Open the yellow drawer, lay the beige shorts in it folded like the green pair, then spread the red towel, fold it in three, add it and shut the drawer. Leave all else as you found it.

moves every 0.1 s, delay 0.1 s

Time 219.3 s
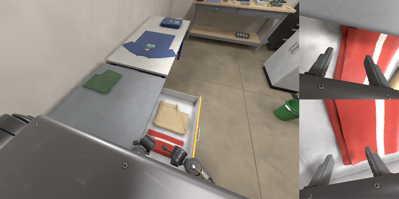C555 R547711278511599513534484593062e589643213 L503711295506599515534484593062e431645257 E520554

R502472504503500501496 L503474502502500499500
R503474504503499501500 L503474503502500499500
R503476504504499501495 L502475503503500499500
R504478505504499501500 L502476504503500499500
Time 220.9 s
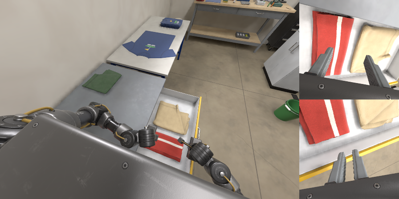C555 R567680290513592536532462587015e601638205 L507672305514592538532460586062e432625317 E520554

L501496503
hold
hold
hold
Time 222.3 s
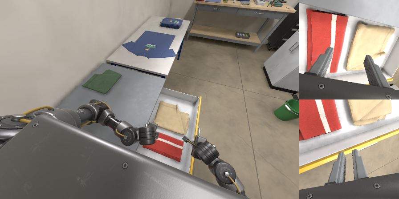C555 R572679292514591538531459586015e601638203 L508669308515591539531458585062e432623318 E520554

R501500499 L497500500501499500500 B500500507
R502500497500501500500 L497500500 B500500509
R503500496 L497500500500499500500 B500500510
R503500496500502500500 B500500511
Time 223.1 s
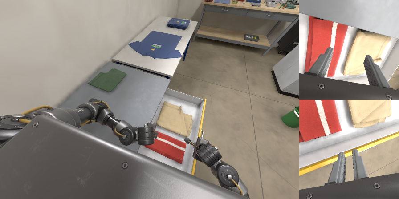C555 R575679289515591538534459585015e604637201 L506669308514591540529458586062e431622319 E520554

R507500492500503500500 L498500500 B500500518
R507500490500503500500 L498500500500499500500 B500500519
R508500490500504500500 L498500500 B500500520
R509500490500504500500 L498500500 B500500521
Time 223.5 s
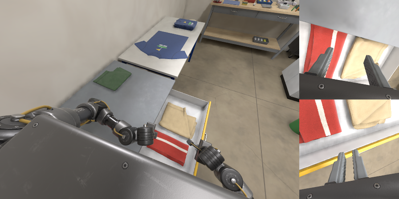C555 R578679286517591537538459583015e608635199 L505669308514591540529458586062e431622320 E520554

R509500488500504500500 B500500522
R509500487500504500500 L498500501 B500500523
R509500487500504500500 L499500501500499500500 B500500524
R509500487500505500500 L499500500 B500500524
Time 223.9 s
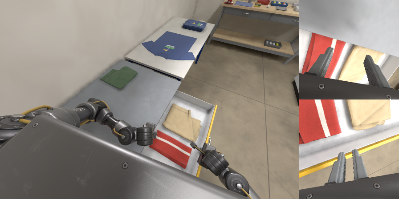C555 R582679281519591536543459580015e612631196 L504669308513591540528458586062e430622320 E520554

R509500486500505500500 B500500524
R510500485500505500500 B500500524
R509500484500505500500 B500500525
R509500485500505500500 L499499500 B500500525
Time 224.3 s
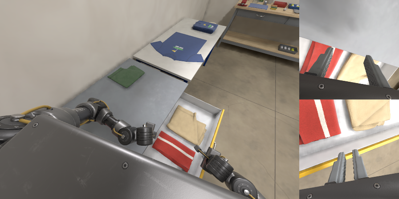C555 R586679275522591535549459577015e619627193 L504669308513591540528458586062e430622320 E520554

R509500485500505500500 B500500525
R508501484500505500500 B500500524
R508500483500505500500 B500500524
R508500484499505501500 B500500524
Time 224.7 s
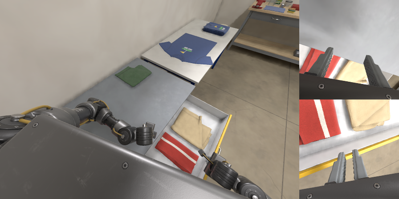C555 R589679269524591533554459573015e627620193 L504669308513591540528458586062e430621320 E520554

R507501483499505501500 L501500500 B500500524
R506501483500504500500 B500500523
R507500484500504499500 B500500522
R507501485500505500500 L501501500 B500500521
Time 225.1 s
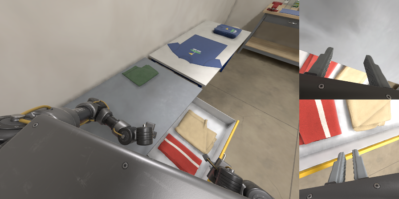C555 R593679262526591531559459570015e632615192 L504669308513591540528458586062e430622320 E520554

R506501484500505500500 L502500500500501500500 B500500520
R506500485500504500500 B500500519
R504501485499504500500 L501500500 B500500518
R504501486499504500500 L501500500 B500500517
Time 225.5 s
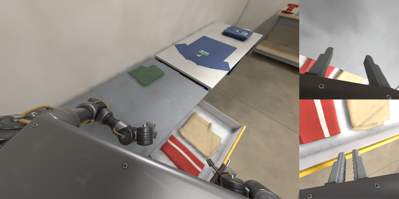C555 R595679256528591530563459565015e636611193 L505669308513591540528458586062e430622320 E520554

R504501486500504500500 L502500500 B500500516
R504500488500504500500 L502500500500501500500 B500500514
R504500489500503500500e506494502 L502500500 B500500512
R503501488500503500500e505494502 L501500499 B500500511
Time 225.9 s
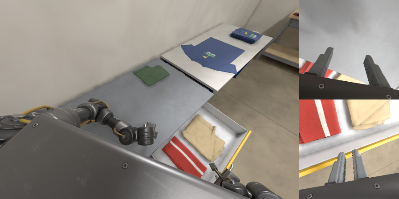C555 R597679251530591528567459562015e638609193 L505669308514591540529458586062e431622319 E520554

R503500491500503500500e503496502 L502500499 B500500510
R502501492e501497499 L502500500500501500500 B500500508
R502501493500502500500e500498499 L502500500 B500500506
R502500493500502500500e501499499 L502500499500501500500 B500500505
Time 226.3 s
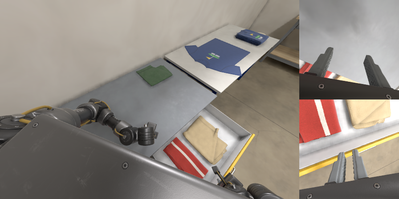C555 R598679247531591527569459559015e639607194 L506669308514591540530458586062e431622319 E520554

R501500495e500498499 B500500504
R501501496e500499500 L502500500500501500500
R501501497500501500500e500499500 L503500500
R501500497e501498500
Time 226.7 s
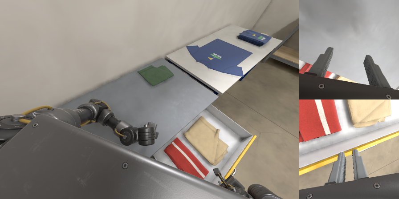C555 R599679245531591526570459558015e640607194 L507669308514591540531458585062e432623319 E520554

R500500498500501500500e500498499 L502500500
R500500499
L500500500500501500500
hold
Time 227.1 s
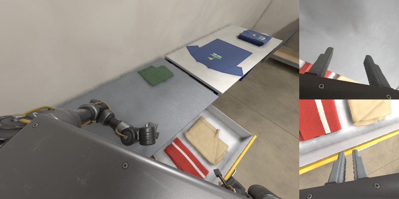C555 R599679244532591526571459557015e640606193 L508669308514591540531458585062e432623319 E520554

hold
R509502500498500502497
R516504502496500505494e517475495
R515504504497500506500e522475515
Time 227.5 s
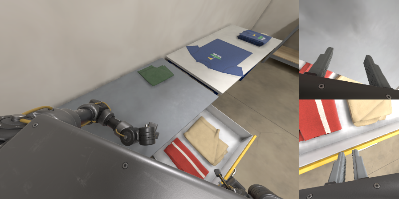C555 R600679244531592525572460557015e641605193 L508669308515591540532458585062e432623318 E520554

R515502502498500504500e520481533
R516501501497500502500e515485522
R517503499496500503500e509483500
R519505498496500505500e507480491
